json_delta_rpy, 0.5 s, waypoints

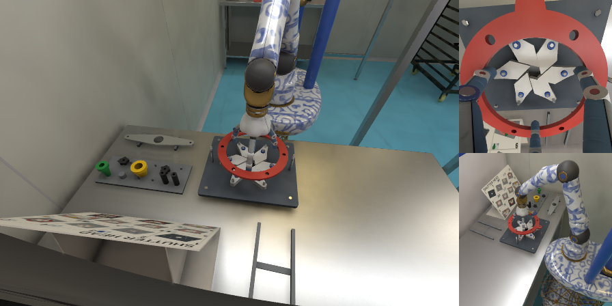R 447 -73 129, 2 0 -100, 54 84 1, 139, tips 0 -77 146, 67 39 149, -69 39 148. Base. Camera 920 -62 620, -67 -12 -73, -17 99 -1

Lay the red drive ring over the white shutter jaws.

{"arm": {"position": {"x": -11.1, "y": -3.8, "z": -40.8}, "rotation": {"roll": 0.2, "pitch": 0.8, "yaw": 0.1}, "grip": 1.00, "thumb": {"thumb_x": 0.0, "thumb_y": -11.7, "thumb_z": -4.4}, "index": {"index_x": 13.0, "index_y": 9.7, "index_z": -7.3}, "middle": {"middle_x": -13.5, "middle_y": 7.1, "middle_z": -7.2}}, "base": {"forward": 0.0, "left": 0.1, "turn_left": 0.0}}
